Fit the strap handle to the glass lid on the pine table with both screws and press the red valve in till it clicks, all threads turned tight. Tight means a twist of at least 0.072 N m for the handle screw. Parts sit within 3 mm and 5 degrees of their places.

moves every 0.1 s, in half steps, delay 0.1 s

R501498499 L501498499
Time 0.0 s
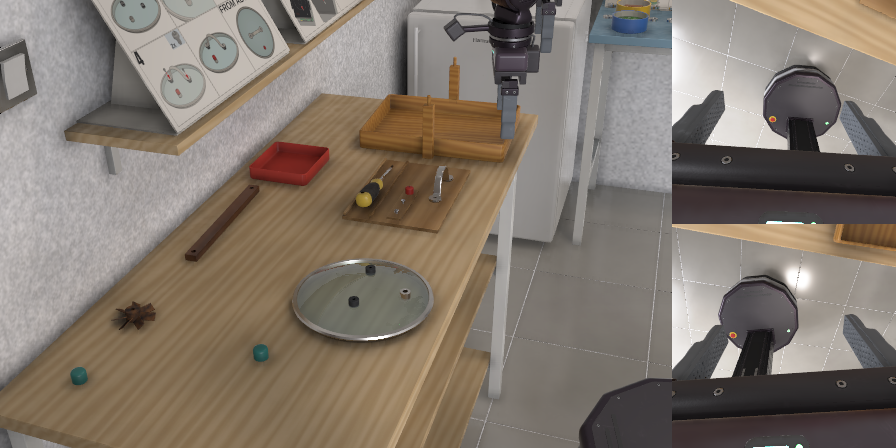C530 R596633644500600500512500599110e660561685 L563638558500600500512500599110e620562507

B501502499
R503500500 B503508496
L503500497 B507517491
B510525487
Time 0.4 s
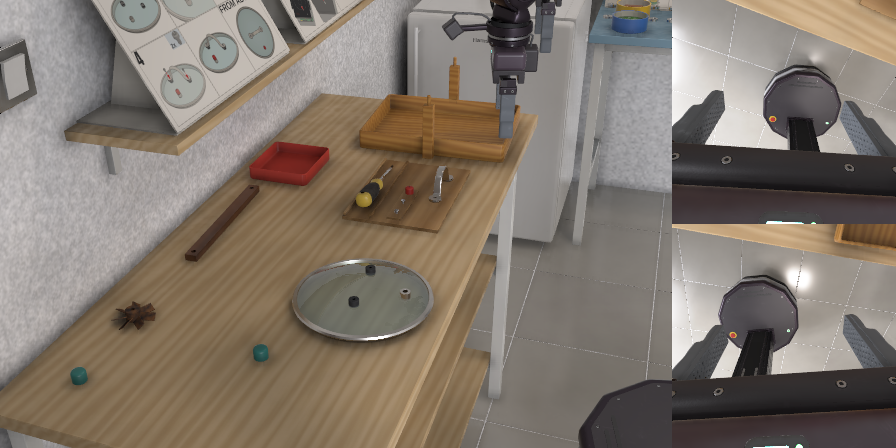C530 R595633643500600500513500599110e660561684 L562637557500600499513501599110e619562507

L498502491 B514532484
B517539480
B519545477
B521551474
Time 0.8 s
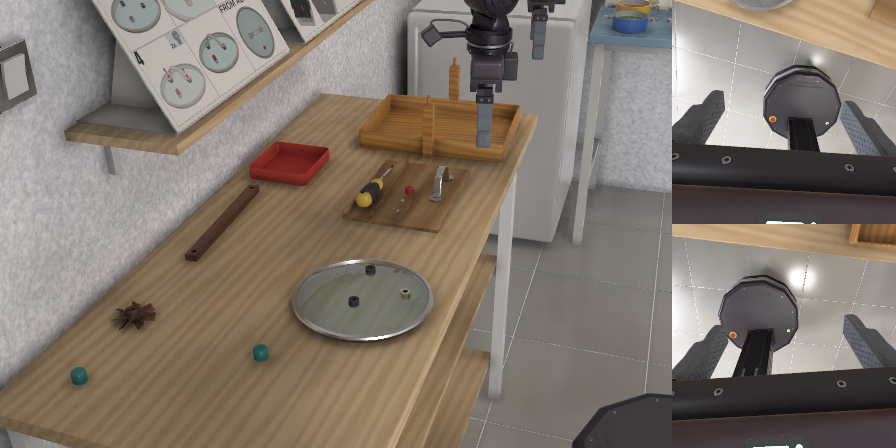C530 R590633633500600500518500598110e657561672 L551638549500600500518500598110e608562497

B524555471
B526558469
B527560469
B527562468
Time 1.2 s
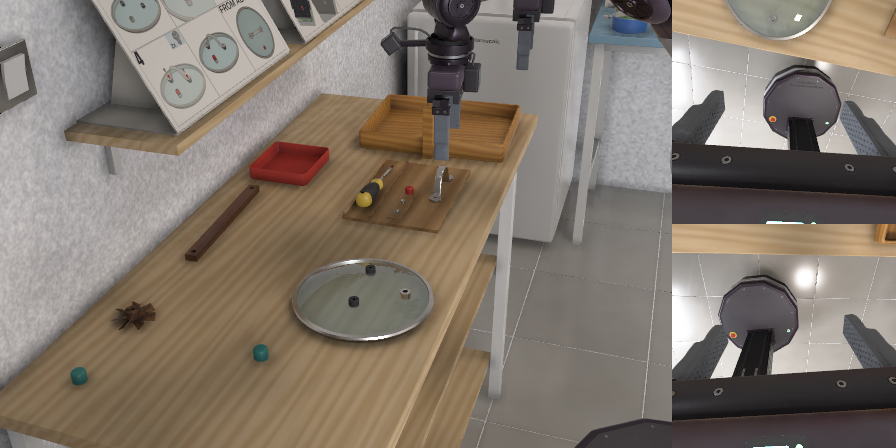C530 R581633619500600500527500596110e652561652 L535638539500600500527500596110e587562482

B527563467
R503498497 B527562467
B527561468
B525558470
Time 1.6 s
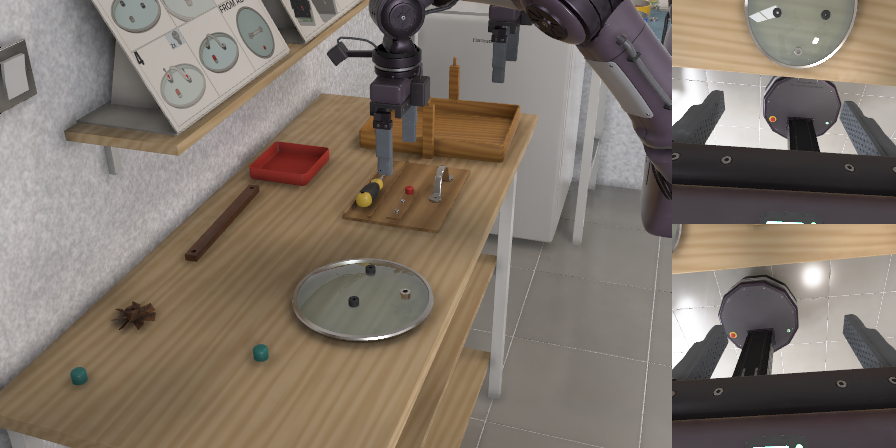C530 R569633604500600500537500593110e643561630 L515638528500600500537500593110e562562467

B523554472
B521549474
B519544477
B516538481
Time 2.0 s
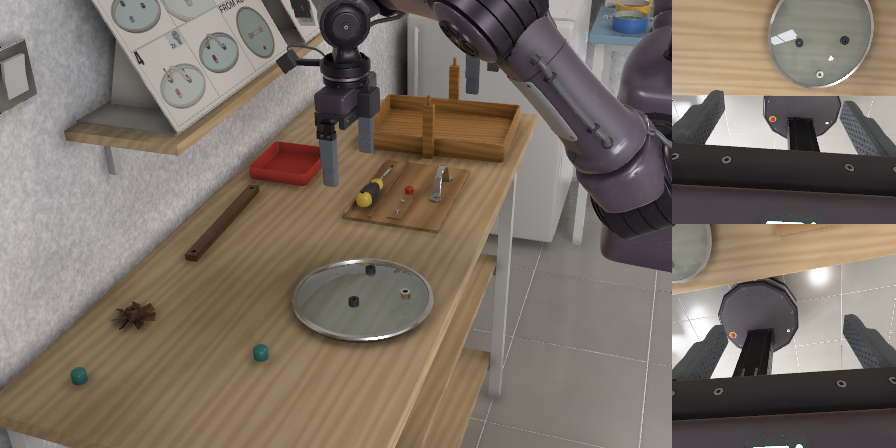C530 R557633590500600500545500589110e632561607 L496638521500600500545500589110e534562454

B513531484
B510523488
B506515492
B503507496
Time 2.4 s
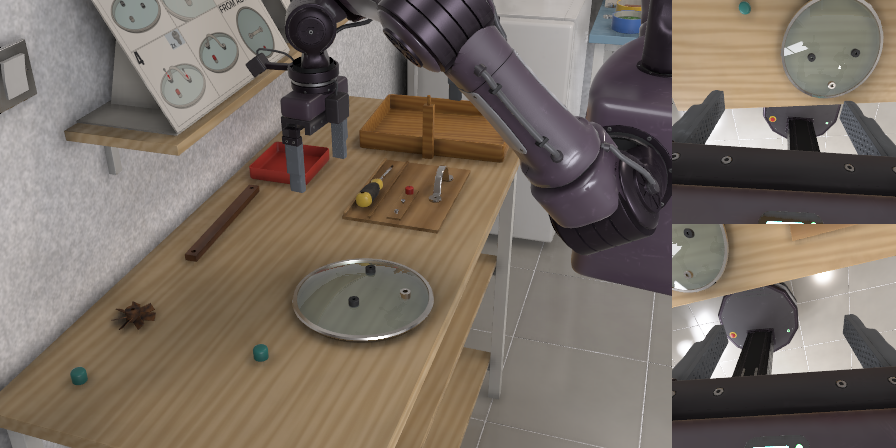C530 R551633585500600500548500587110e627561600 L488638518500600500549500587110e524562451

hold
hold
hold
hold
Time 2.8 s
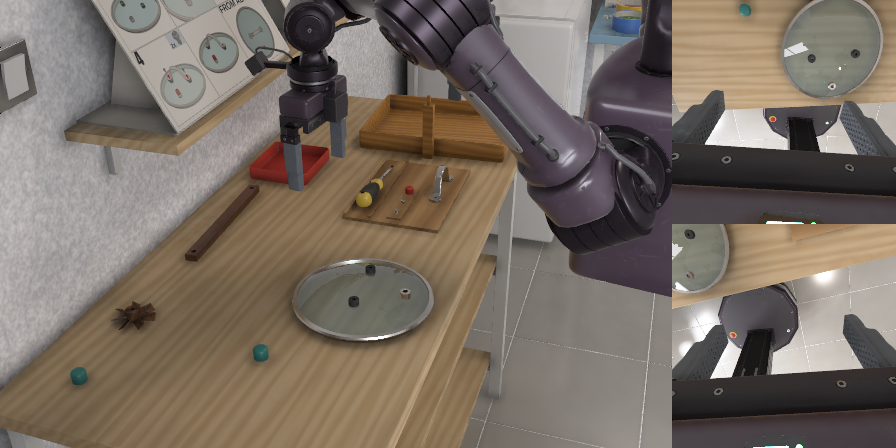C530 R552633586500600500549500587110e627561599 L488638519500600500549501587110e523562450

hold
hold
hold
hold
hold
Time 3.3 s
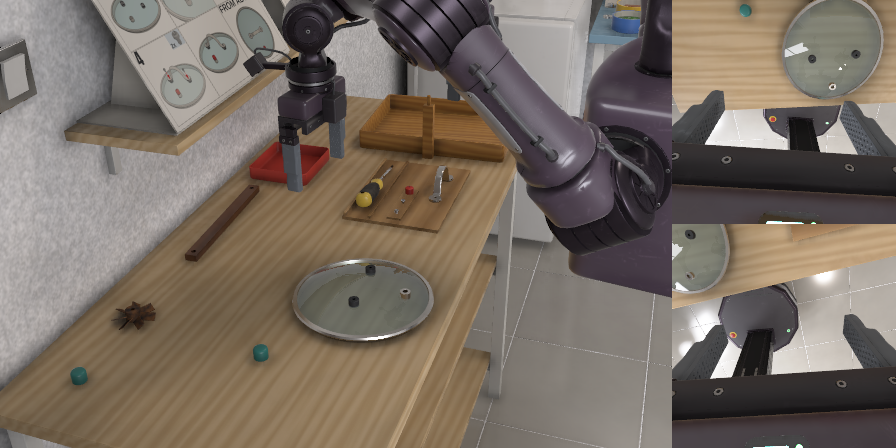C530 R551633586500600500549500587110e626561599 L488638518500600500549500587110e522562450

R501498501
R503496506
R505492512500502503500
R508490520500502506500
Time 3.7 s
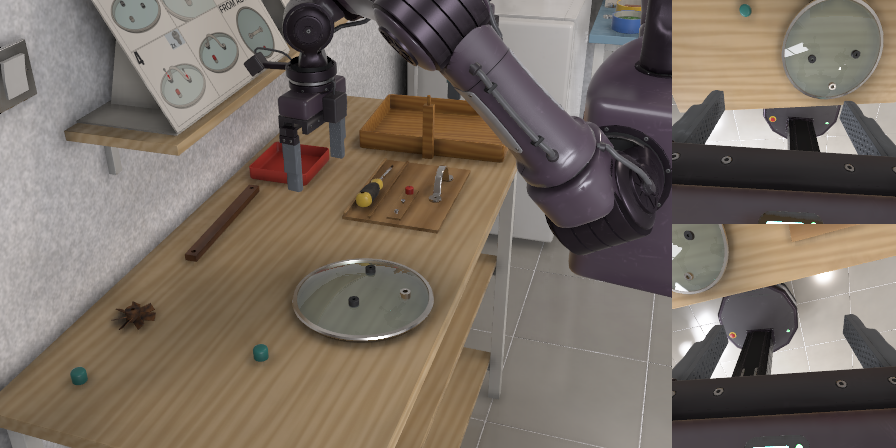C530 R551632587499600500549501587110e628561599 L488638518500600500549500587110e522562450

R511488527498504507500e521502500
R514486533498504507500e526500498
R515484538498504507500e528504501
R518482543497504508500e532508503
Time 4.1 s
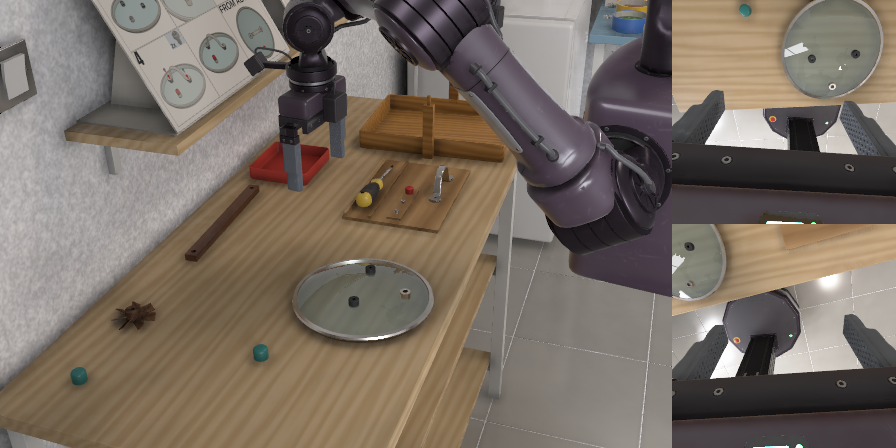C530 R554630595494600498552505585110e634562600 L488638518500600500549500587110e522562450

R522482548497504511500e538510503
R525482551497504511500e541512503
R530484554495504513500e544516503
R533486554494504514500e548522505
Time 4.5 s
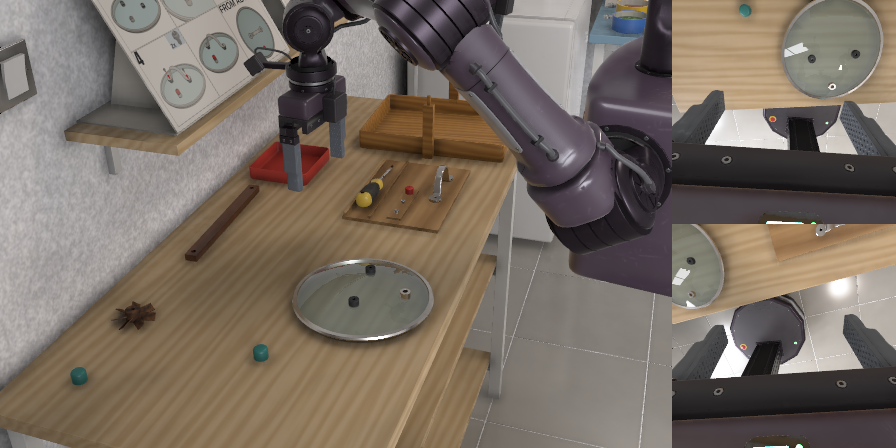C530 R559626607485599495553513584110e645566601 L488638519500600500549500587110e522562450

R536490554495504515500e548526505
R539494554494502517500e549532507
R539500551491500517500e548538508
R539508548491498517500e545542511
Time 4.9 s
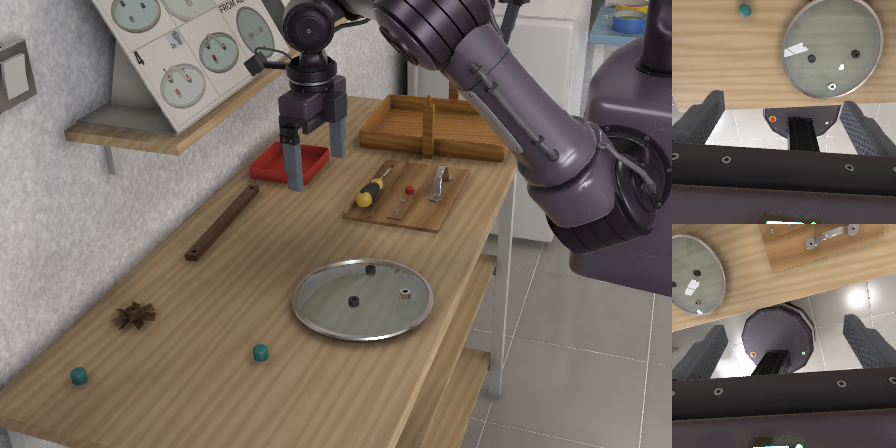C530 R567625619472595489552525582110e657574602 L488638519500600500549500587110e522562450

R538514544491496519500e543548512
R535522538489494521500e539554513
R528528531489492521500
R520536525491488519500
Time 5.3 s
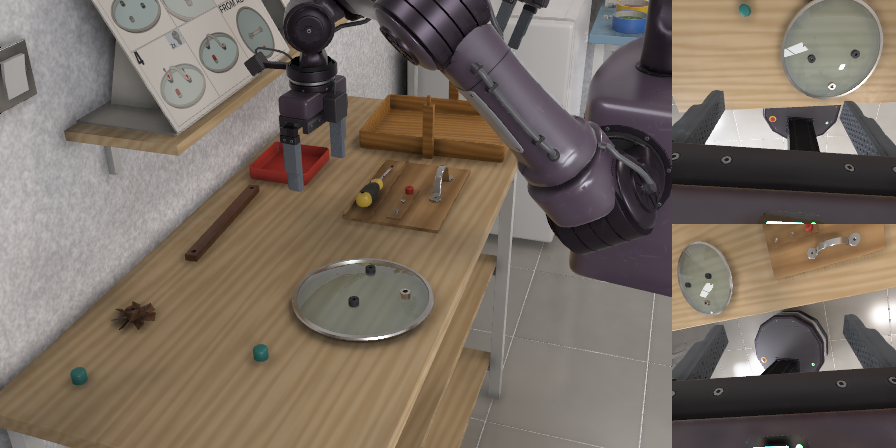C530 R574630629458588479543540581110e667587605 L488638519500600500549500587110e522562450

R513542518491484519500
R504548510489482521500e509562522
R493552501490480522500e502570526
R483552491492476521500e490566528
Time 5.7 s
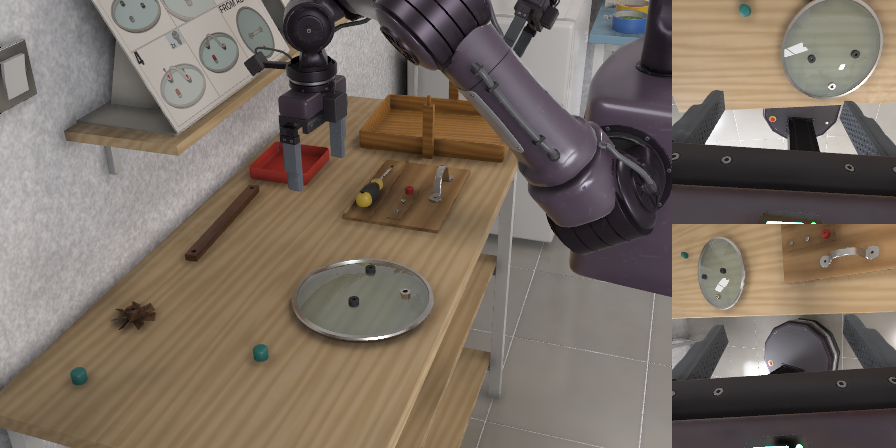C530 R575639632449580467527551582110e670597608 L488638519500600500549500587110e522562450

R474552483495472521500e479566530
R464552476496470520500e467562532
R458548468499468520500e460554531
R452544462501464518500e455546530
